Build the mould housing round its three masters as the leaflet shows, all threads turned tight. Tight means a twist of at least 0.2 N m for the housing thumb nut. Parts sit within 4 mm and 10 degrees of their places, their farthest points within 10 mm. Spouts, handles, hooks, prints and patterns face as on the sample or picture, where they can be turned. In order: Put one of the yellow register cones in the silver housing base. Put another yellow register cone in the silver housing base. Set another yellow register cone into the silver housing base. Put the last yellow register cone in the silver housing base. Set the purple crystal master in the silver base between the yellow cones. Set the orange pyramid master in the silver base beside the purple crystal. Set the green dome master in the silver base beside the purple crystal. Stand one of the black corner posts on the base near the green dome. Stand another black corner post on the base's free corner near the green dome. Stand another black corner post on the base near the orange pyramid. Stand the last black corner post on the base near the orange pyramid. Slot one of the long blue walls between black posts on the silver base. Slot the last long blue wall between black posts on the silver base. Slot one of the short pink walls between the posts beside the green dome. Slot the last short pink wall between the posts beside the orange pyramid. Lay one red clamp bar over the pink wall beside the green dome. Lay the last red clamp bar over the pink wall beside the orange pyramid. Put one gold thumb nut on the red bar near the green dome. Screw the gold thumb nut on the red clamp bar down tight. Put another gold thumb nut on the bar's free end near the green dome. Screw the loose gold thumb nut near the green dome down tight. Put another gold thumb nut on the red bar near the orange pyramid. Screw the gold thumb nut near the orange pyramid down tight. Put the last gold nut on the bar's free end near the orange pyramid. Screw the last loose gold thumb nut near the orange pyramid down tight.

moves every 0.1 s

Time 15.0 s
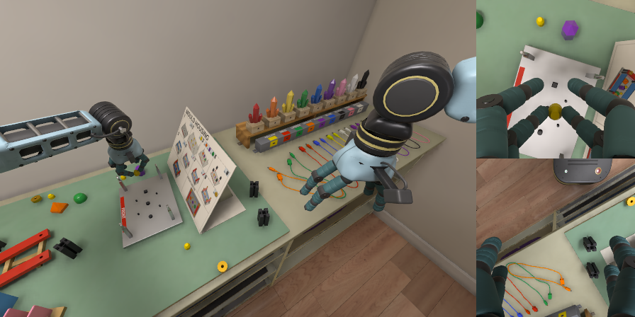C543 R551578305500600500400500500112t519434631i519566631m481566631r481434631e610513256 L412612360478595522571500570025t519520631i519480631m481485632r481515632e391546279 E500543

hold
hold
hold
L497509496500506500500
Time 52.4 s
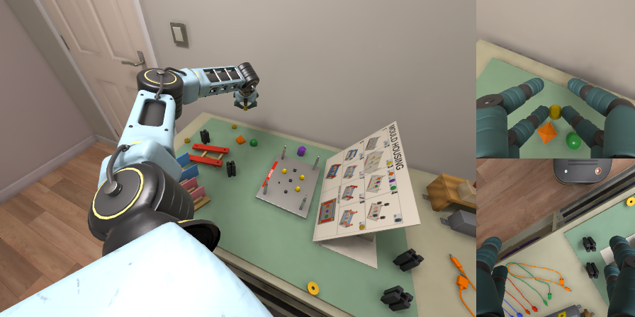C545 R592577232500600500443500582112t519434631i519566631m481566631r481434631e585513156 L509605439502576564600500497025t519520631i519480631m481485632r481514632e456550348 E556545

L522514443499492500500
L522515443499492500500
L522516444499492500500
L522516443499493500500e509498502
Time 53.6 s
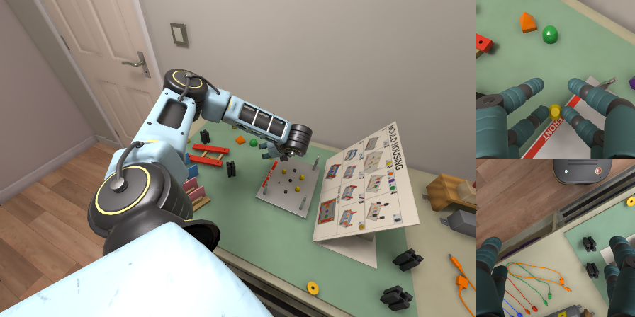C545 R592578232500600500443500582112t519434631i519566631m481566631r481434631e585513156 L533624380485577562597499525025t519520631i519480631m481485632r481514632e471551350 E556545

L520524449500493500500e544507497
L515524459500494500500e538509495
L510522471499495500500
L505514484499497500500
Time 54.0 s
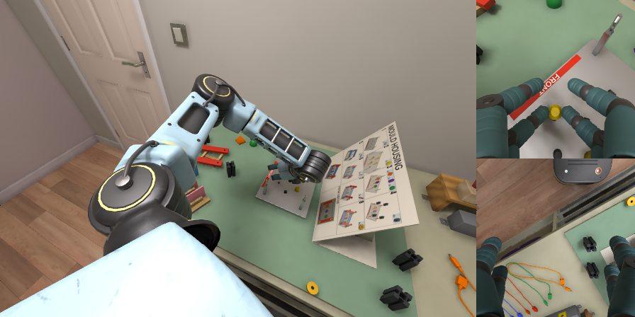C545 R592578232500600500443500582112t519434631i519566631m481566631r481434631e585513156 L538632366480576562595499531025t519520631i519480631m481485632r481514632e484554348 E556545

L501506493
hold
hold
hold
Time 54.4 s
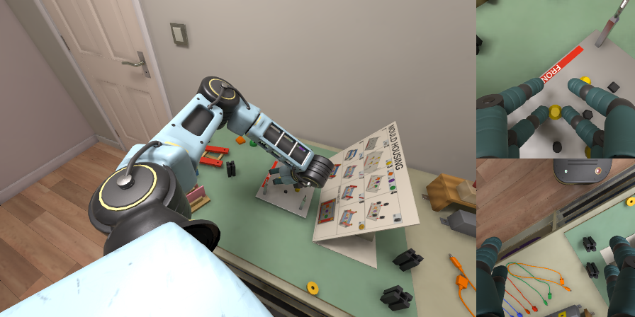C545 R592577232500600500443500582112t519434631i519566631m481566631r481434631e585513156 L539634363479577561594500533025t519520631i519480631m481485632r481514632e486555348 E556545

hold
hold
L499499501
hold
L499500501
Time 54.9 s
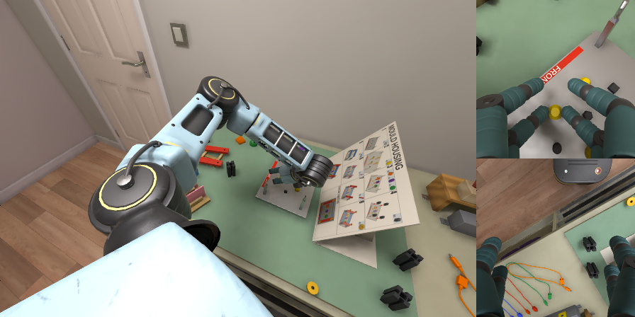C545 R592577232500600500443500582112t519434631i519566631m481566631r481434631e585513156 L539634364479577560594500533025t519520631i519480631m481485632r481514632e486555348 E556545

hold
hold
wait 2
L499501499
L499504499
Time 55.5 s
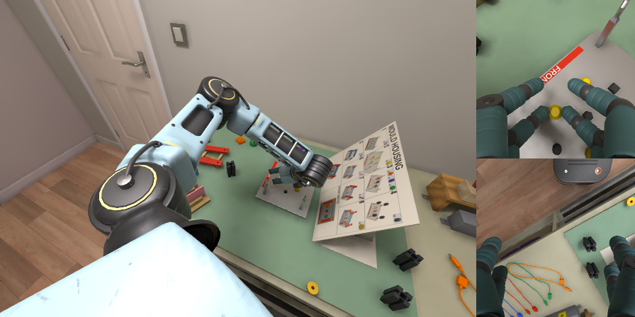C545 R592577232500600500443500582112t519434631i519566631m481566631r481434631e585513156 L539635364479577560594500533025t519520631i519480631m481485632r481514632e486555348 E556545

L499506499500500501500
L499506499
L499505499
L499504499
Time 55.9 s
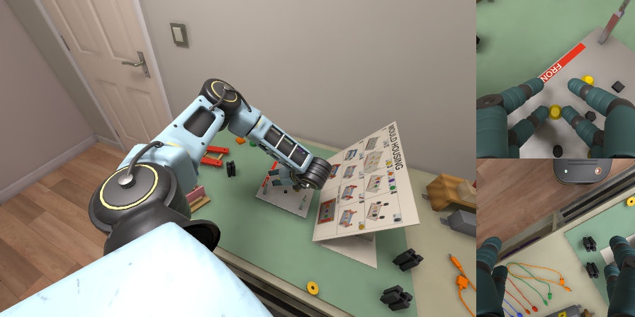C545 R592577232500600500443500582112t519434631i519566631m481566631r481434631e585513156 L539637364478577560594501533025t519520631i519480631m481485632r481514632e487556348 E556545

L499504499
L499504500
L499503500
hold
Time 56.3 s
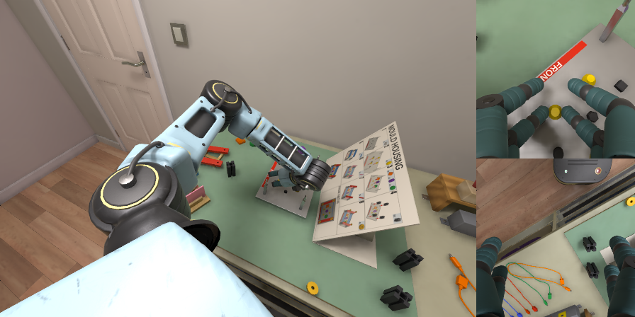C545 R592577232500600500443500582112t519434631i519566631m481566631r481434631e585513156 L539639364478577560594501533025t519520631i519480631m481485632r481514632e487557348 E556545

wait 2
Lm500502499r500498499
Lm500501500r500499500
Lt500501500i500499500m500499500r500501500
Lt500504500i500496500m500497500r500503500
Lt500506500i500494500m500494499r500506499
Lt500509500i500491500m500485499r500516499
Lt500505500i500494500m500488499r500513499
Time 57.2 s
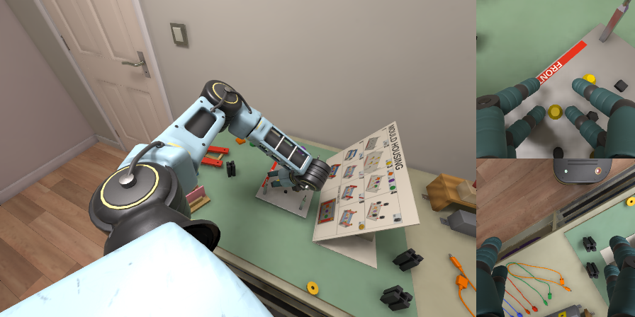C545 R592577232500600500443500582112t519434631i519566631m481566631r481434631e585513156 L539639364478577560594501533034t519525631i519476631m481480632r481519632e487557348 E556545

Lm500492499r500508499
Lm500498499r500502499
hold
L500497499
L500487500501503500500
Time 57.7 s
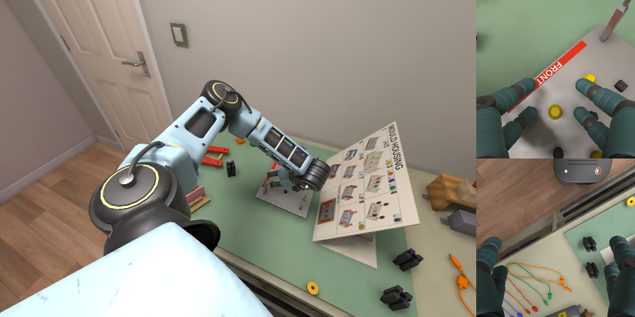C545 R592577232500600500443500582112t519434631i519566631m481566631r481434631e585513156 L539639364478577560594501533042t519529631i519471631m481471631r481529631e487557348 E556545

L502475502501507500500
L508463511500514500500
L516458523500521500500
L525462534500526500500
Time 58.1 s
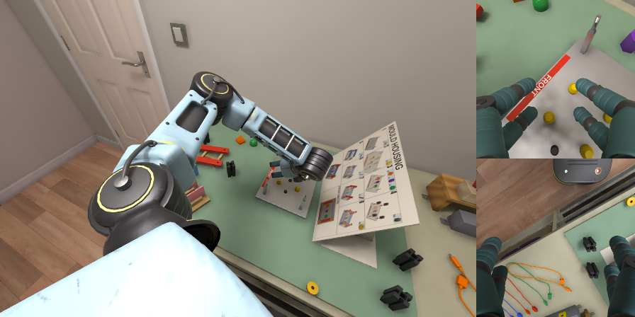C545 R592577232500600500443500582112t519434631i519566631m481566631r481434631e585513156 L541629366485576563597500522042t519529631i519471631m481471631r481529631e482551349 E556545

L531470542500527500500
L535479546501528500500
L537485549501528499500e499495500
L538491550501528499500e504496499
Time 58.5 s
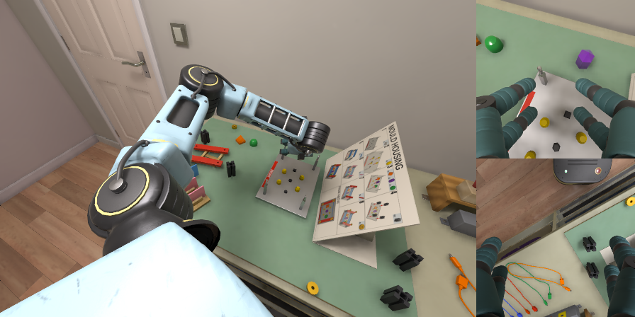C545 R592578232500600500443500582112t519434631i519566631m481566631r481434631e585513156 L554619383509577564599501485042t519529631i519471631m481471631r481529631e478549349 E556545

L538497550500528499500
L537505549500528499500
L535511547500527499500
L527516536501523498500
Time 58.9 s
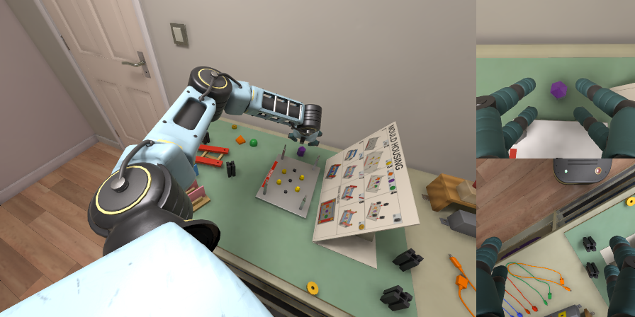C545 R592578232500600500443500582112t519434631i519566631m481566631r481434631e585513156 L568620401529578556588501453042t519529631i519471631m481471631r481529631e484550348 E556545

L518518524501518498500
L508513511
hold
hold
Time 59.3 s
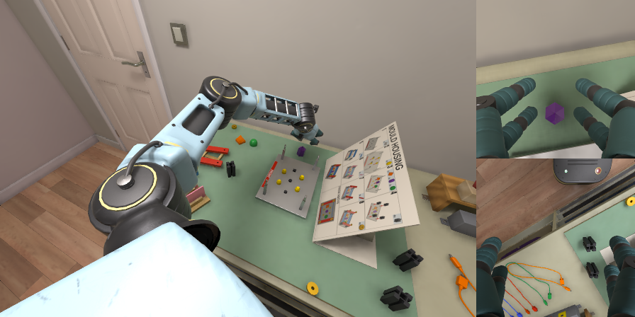C545 R592578231500600500443500582112t519434631i519566631m481566631r481434631e585513155 L573625407538577551580500440042t519529631i519471631m481471631r481529631e487554347 E556545

hold
hold
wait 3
L499500498
hold
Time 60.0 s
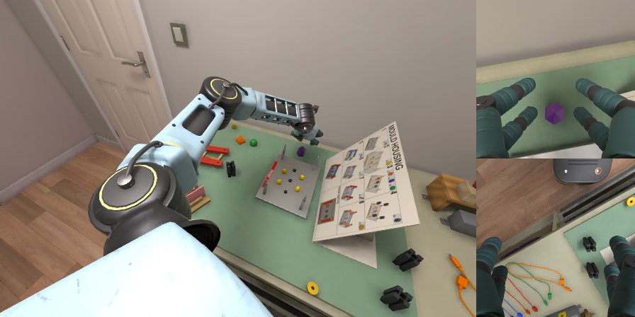C545 R592578232500600500443500582112t519434631i519566631m481566631r481434631e585513156 L573625407539576551580500440042t519529631i519471631m481471631r481529631e487555348 E556545

hold
L500499499
hold
Lt500499500i500502500m500501500r500499500
L499505499500501500500t500497499i500505499m500504499r500496499
L499514500t500493499i500512498m500511498r500489498
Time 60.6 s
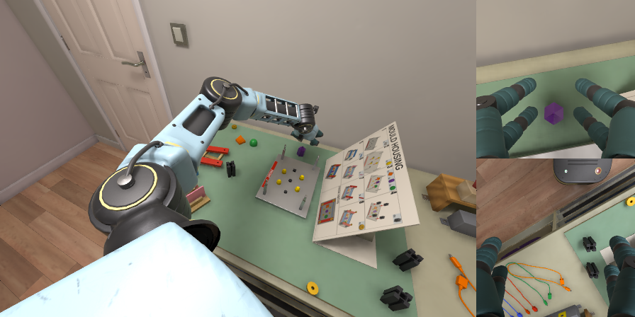C545 R592578232500600500443500582112t519434631i519566631m481566631r481434631e585513156 L573626407539577551580500440040t519528631i519472631m481472631r481528631e488555348 E556545

L498522501500501500500t500497499i500505499m500504499r500495499
L498526500500501500500t500502501i500497501m500498501r500502501
L499524500i500494501
L499520499
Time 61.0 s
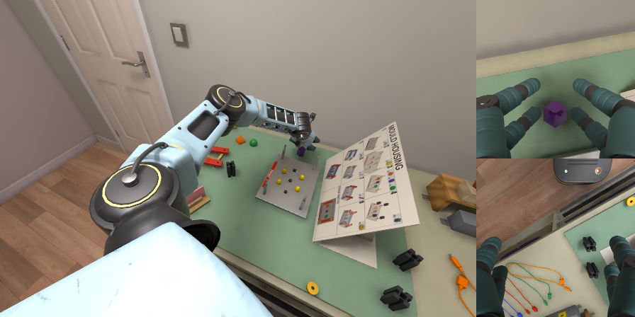C545 R592578232500600500443500582112t519434631i519566631m481566631r481434631e585513156 L573634408539577551579500439034t519526631i519476631m481475630r481525631e490559347 E556545

L499514499
L499509499
L499505498
hold
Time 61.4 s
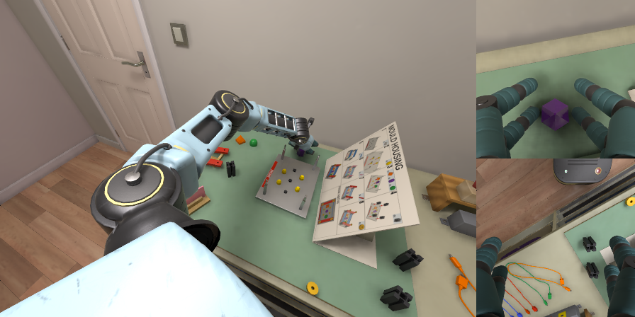C545 R592578232500600500443500582112t519434631i519566631m481566631r481434631e585513156 L573639408540577551579500438039t519527631i519473631m481473631r481527631e492562346 E556545

hold
hold
Lm500507500r500492500
hold
Lm500508500r500492500
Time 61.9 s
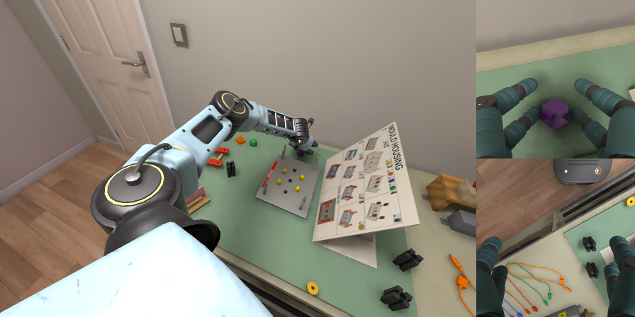C545 R592578232500600500443500582112t519434631i519566631m481566631r481434631e585513156 L573639408540577551579500438039t519527631i519473631m481476631r481524631e492562346 E556545

Lm500507500r500493500
Lm500508500r500491499
Lm500508499r500490498
Lm500510498r500488497
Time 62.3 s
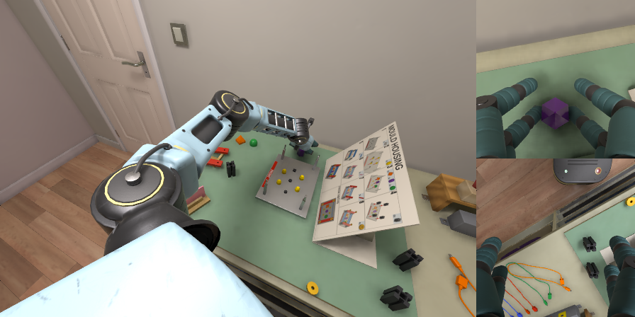C545 R592578232500600500443500582112t519434631i519566631m481566631r481434631e585513156 L573639408540577551579500439039t519527631i519473631m481478633r481520632e492562346 E556545

Lm500513496r500487496
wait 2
L499488498
L498476496500499500500
L494461489500497500500
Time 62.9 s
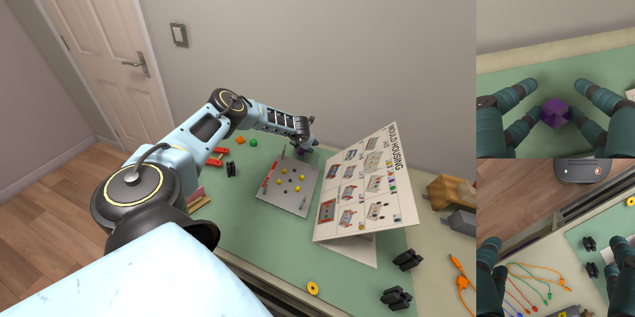C545 R592578231500600500443500582112t519434631i519566631m481566631r481434631e585513156 L573636407539577551579500439039t519527631i519473631m481479632r481520632e490560346 E556545

Re501501501 L489455479500496500500e475471507
L483456467500496500500
L478464457500496500500
L475476451500495500500
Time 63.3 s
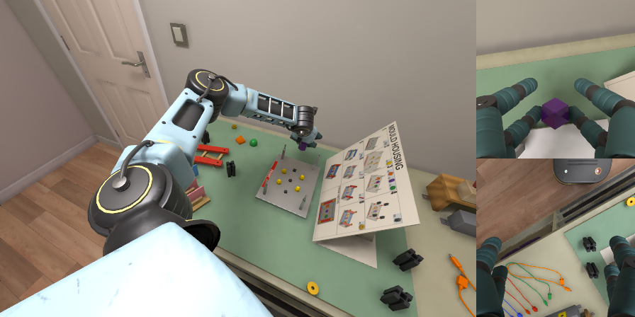C545 R592577232500600500443500582112t519434631i519566631m481566631r481434631e585513156 L568621398537576553582500443039t519528631i519473631m481479632r481520632e479550349 E556545

L473486448500495500500
L473497446500495500500
L473507446500495501500
L475520450500495501500e492505500
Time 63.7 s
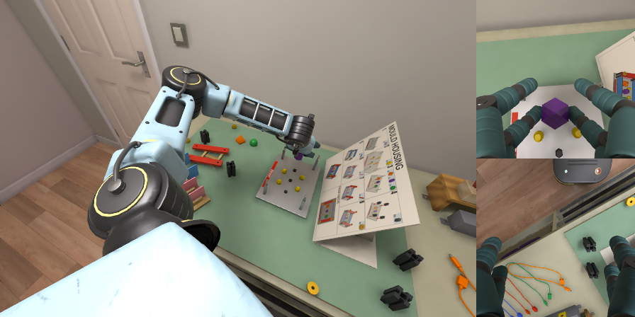C545 R592577232500600500443500582112t519434631i519566631m481566631r481434631e585513156 L559619379534576556585500448039t519528631i519473631m481479632r481520632e468549349 E556545

L477530456499495501500e498507501
L484534469499496500500e505510501
L490531481499497500500e510509500
L496520491
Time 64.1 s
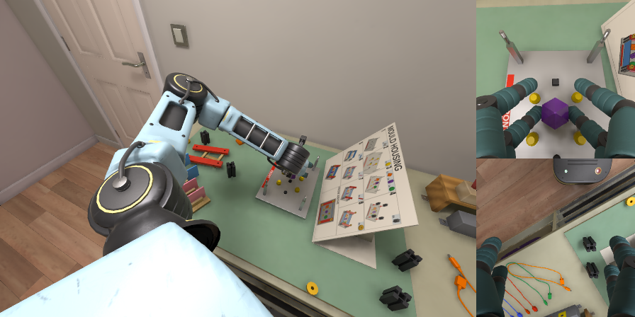C545 R592578232500600500443500582112t519434631i519566631m481566631r481434631e585513156 L553630367531576557588500452039t519528631i519473631m481479632r481520632e469553350 E556545

L498509496
hold
hold
hold
hold
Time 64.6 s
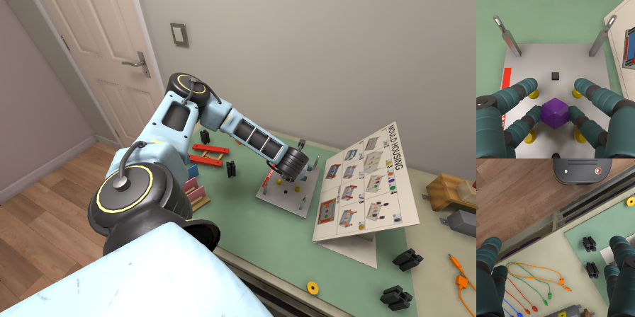C545 R592578232500600500443500582112t519434631i519566631m481566631r481434631e585513156 L552632367530576557588500453039t519528631i519473631m481479632r481520632e470553350 E556545

L500501500
L500503499500499501500
L500505499
L499505499
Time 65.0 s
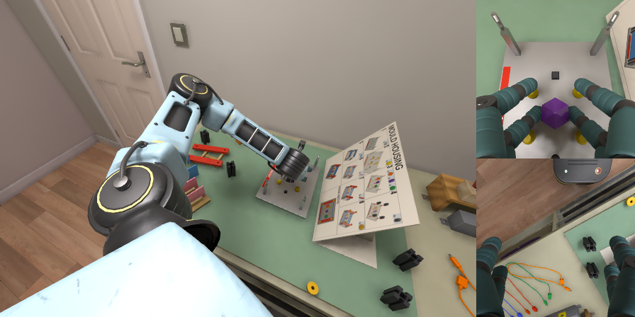C545 R592578232500600500443500582112t519434631i519566631m481566631r481434631e585513156 L552633366529577557588501453039t519528631i519473631m481479632r481520632e471554350 E556545

L499505499
L499504499
L499504499
L499503499
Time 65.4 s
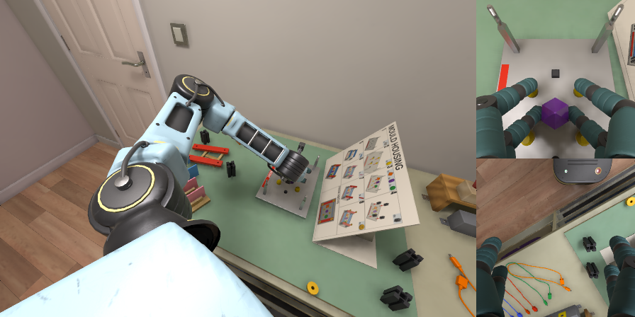C545 R592578232500600500443500582112t519434631i519566631m481566631r481434631e585513156 L552635366529577557588501453039t519528631i519473631m481479632r481520632e471554350 E556545

L499502499
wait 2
Lm500510497r500497499
Lm500503499r500499500
Lt500501500i500499500m500499500r500501500
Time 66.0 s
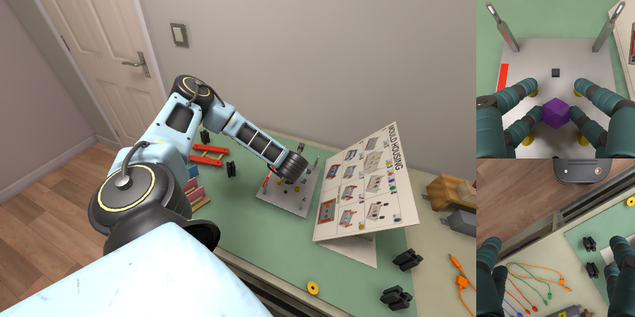C545 R592578232500600500443500582112t519434631i519566631m481566631r481434631e585513156 L552636366529577557588501453039t519528631i519473631m481479632r481522633e472554350 E556545

Lt500504500i500496500m500496500r500502500
Lt500506500i500494500m500494500r500504500
Lt500504500i500495500m500487499r500513499
Lt500501500i500498500m500491499r500510499
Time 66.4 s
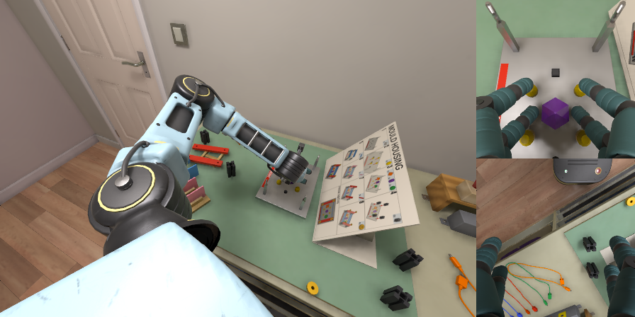C545 R592578232500600500443500582112t519434631i519566631m481566631r481434631e585513156 L552636366529577557588501453049t519533631i519468631m481470632r481529632e472555350 E556545

Lm500495499r500506499
L499497500r500501499
L499488501500498500500m500501500
L496478504499495500500
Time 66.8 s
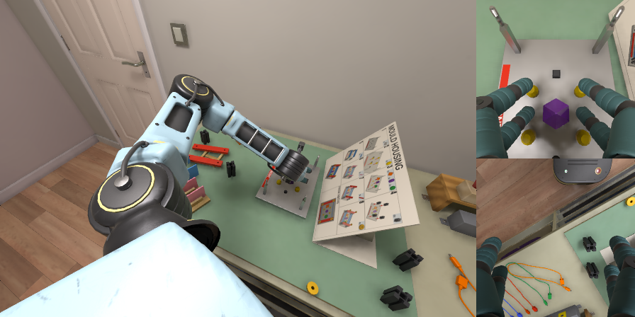C545 R592578232500600500443500582112t519434631i519566631m481566631r481434631e585513156 L552634367528577557589501455048t519532631i519468631m481468631r481532631e471554350 E556545

L487470516498489500500
L476469530498484501500
L468474541497480501500
L464481546497478501500
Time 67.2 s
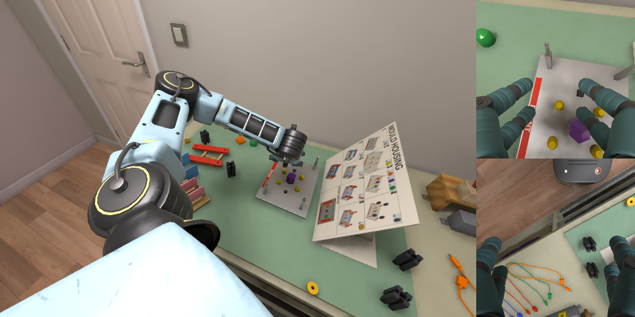C545 R592578232500600500443500582112t519434631i519566631m481566631r481434631e585513156 L543624378516579559596500473048t519532631i519468631m481468632r481532631e464552349 E556545

L462487548497478501500e485497498
L461491549497478501500e488498498
L461493549497478500500e490497498
L461496549497478500500
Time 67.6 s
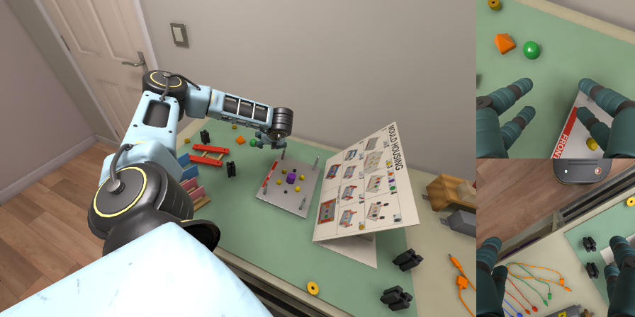C545 R592578232500600500443500582112t519434631i519566631m481566631r481434631e585513156 L531621393502582558600500496048t519532631i519468631m481468632r481532631e459551348 E556545

L461497549497478500500
L461499549497479500500
L461502549497479500500
L461504549497478499500
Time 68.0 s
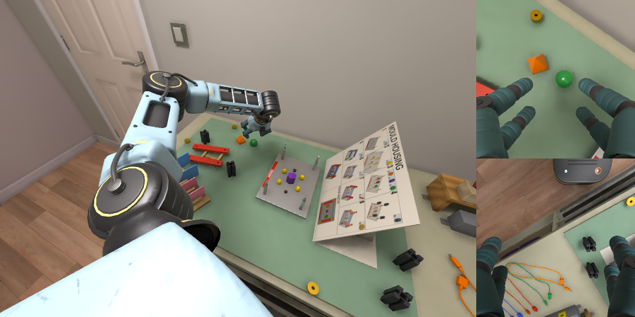C545 R592577232500600500443500582112t519434631i519566631m481566631r481434631e585513156 L515621413486585551597500526048t519532631i519468631m481468632r481532631e459551348 E556545

L462508549498478499500
L464511546498479499500
L471515537499482499500
L480517525499486499500
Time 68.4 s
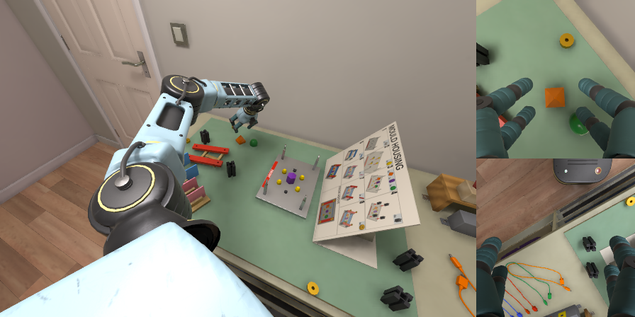C545 R592577232500600500443500582112t519434631i519566631m481566631r481434631e585513155 L503626428476587543587500549048t519532631i519468631m481468632r481532631e467554349 E556545

L490512512
L496506504501497500500
hold
hold
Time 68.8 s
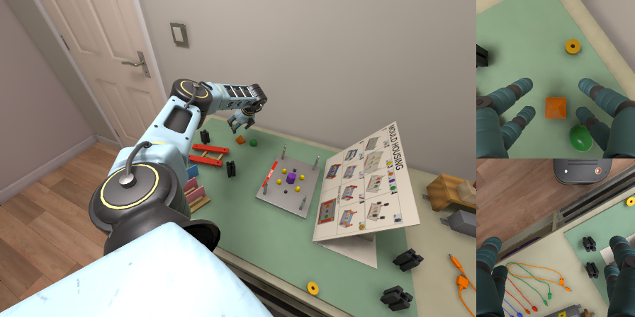C545 R592577232500600500443500582112t519434631i519566631m481566631r481434631e585513156 L501628431474587542585500553048t519532631i519468631m481468632r481532631e471556349 E556545

L500499498
L500501498t500499500i500501500m500502500r500499500
L500509498t500495499i500507499m500508499r500493499
L500518499500501500500t500499500i500501500m500501500r500499500
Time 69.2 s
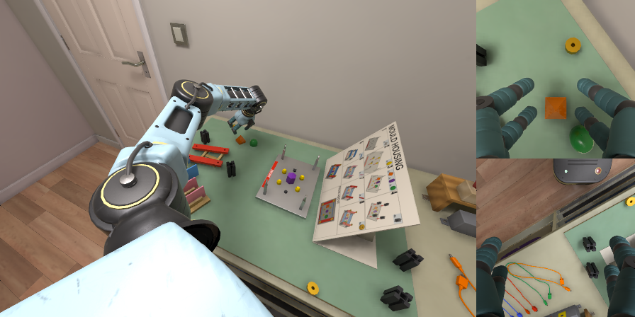C545 R592577232500600500443500582112t519434631i519566631m481566631r481434631e585513156 L501630431474587542585500553045t519531631i519469631m481470631r481531631e471557349 E556545

L500525499t500499500i500501500r500499500
L501528499t500501500
L501525498m500499500
L500520498
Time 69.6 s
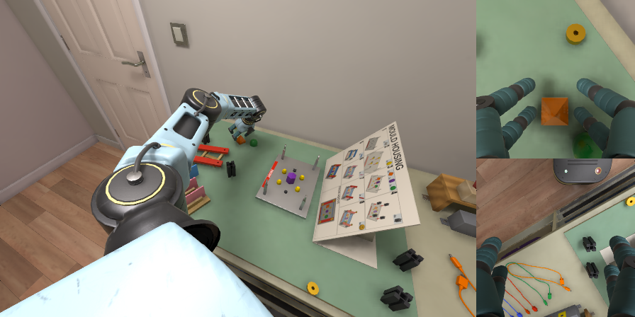C545 R592577232500600500443500582112t519434631i519566631m481566631r481434631e585513155 L501640431474587542585500552044t519530631i519471631m481470631r481530631e475562349 E556545

L499513498
L499507498
L500503498
hold
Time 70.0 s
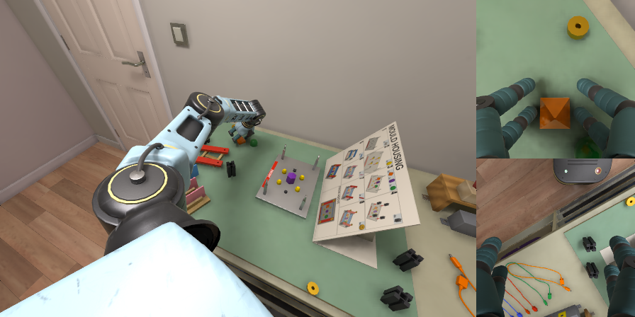C545 R592577232500600500443500582112t519434631i519566631m481566631r481434631e585513156 L501643431474587542585500552044t519530631i519471631m481470631r481530631e477564349 E556545

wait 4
L499498499
hold
L499498498
hold
hold
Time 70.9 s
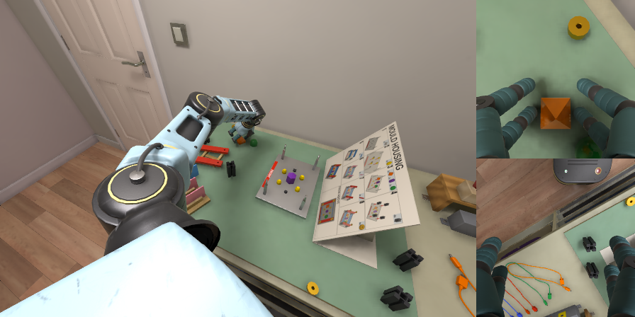C545 R592577232500600500443500582112t519434631i519566631m481566631r481434631e585513156 L501643431474587542585500552044t519530631i519471631m481470631r481530631e477564349 E556545

hold
Lm500508500r500493500
hold
Lm500508500r500493500
Lm500506499r500493500
Lm500509499r500493500
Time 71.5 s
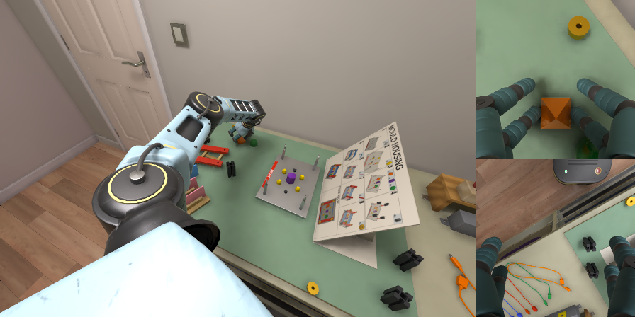C545 R592577232500600500443500582112t519434631i519566631m481566631r481434631e585513156 L501643431474587542585500552044t519530631i519471631m481476632r481525632e477564349 E556545

Lm500510498r500492499
Lm500511497r500490498
Lm500511497r500489497
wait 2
L501488495500503501500
L503478489500506501500e481480503
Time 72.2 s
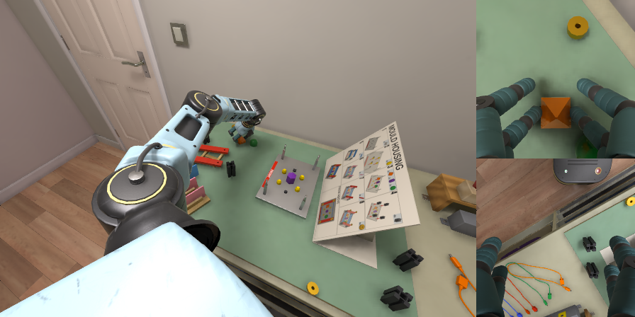C545 R592577232500600500443500582112t519434631i519566631m481566631r481434631e585513155 L501641430474587543586501551044t519530631i519471631m481477632r481524632e476563349 E556545

L510472475500512500500
L516474459500517500500
L523479448500520500500
L528483445500521500500
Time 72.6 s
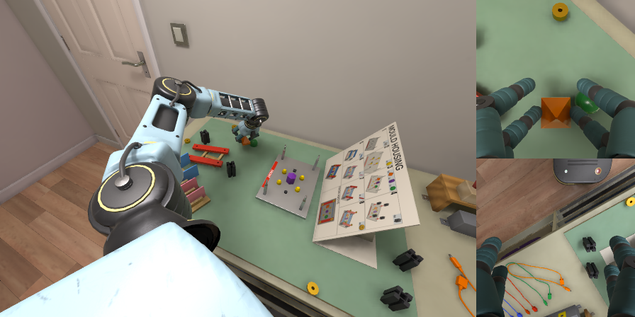C545 R592578232500600500443500582112t519434631i519566631m481566631r481434631e585513156 L508633416483586548595501532044t519530631i519471631m481477632r481524632e462555349 E556545

L532488446499521500500
L534491448499521500500
L537494450499521500500
L540495452499521500500
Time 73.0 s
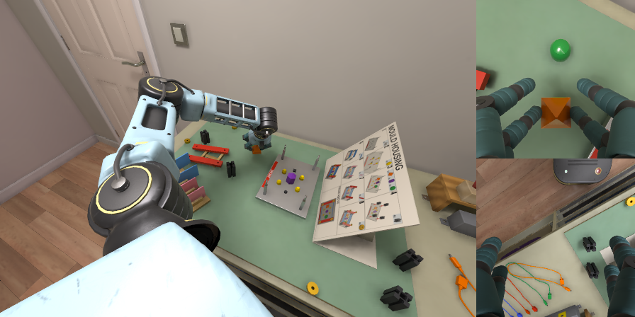C545 R592578232500600500443500582112t519434631i519566631m481566631r481434631e585513156 L519630401494586550599501510044t519530631i519471631m481477632r481524632e455554348 E556545

L544497455499522500500e514495502
L547499458499522500500e520494503
L550501463499522499500e528493504
L553502469499521499500e534498504
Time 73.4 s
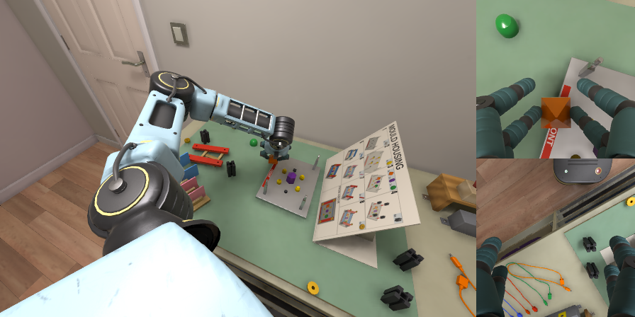C545 R592577232500600500443500582112t519434631i519566631m481566631r481434631e585513156 L538630385509587549598501480044t519530631i519471631m481477632r481524632e462552349 E556545

L556505477500521500500e538497502
L555510484500521500500
L545513492500518499500
L532514497499514499500
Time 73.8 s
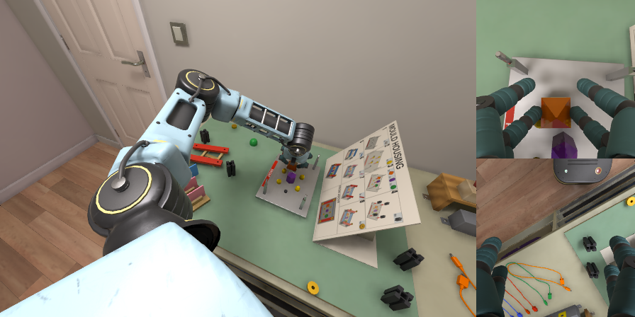C545 R592577232500600500443500582112t519434631i519566631m481566631r481434631e585513156 L556633380520587545591501458044t519530631i519471631m481477632r481524632e475551349 E556545

L517511500
L506505500500504499500
hold
hold
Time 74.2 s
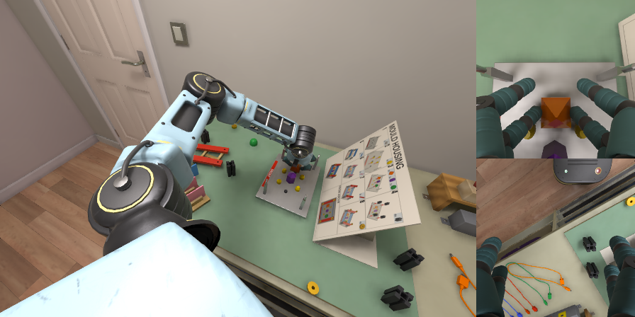C545 R592577232500600500443500582112t519434631i519566631m481566631r481434631e585513156 L559635380523587544588500453044t519530631i519471631m481477632r481524632e478553349 E556545

hold
hold
hold
L500500500
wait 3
L499499500
L499501500
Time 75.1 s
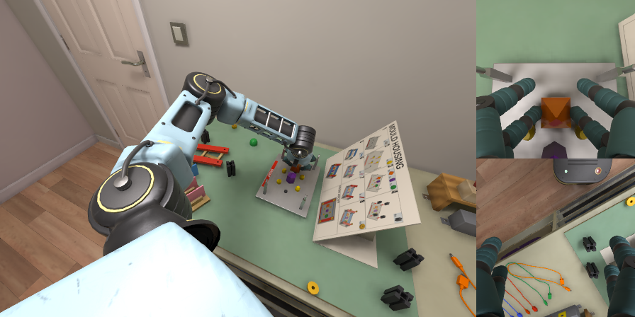C545 R592577232500600500443500582112t519434631i519566631m481566631r481434631e585513156 L560635380523587544588500453044t519530631i519471631m481477632r481524632e479553349 E556545

L498503501
L498505500
L499505500500500499500
L499504499
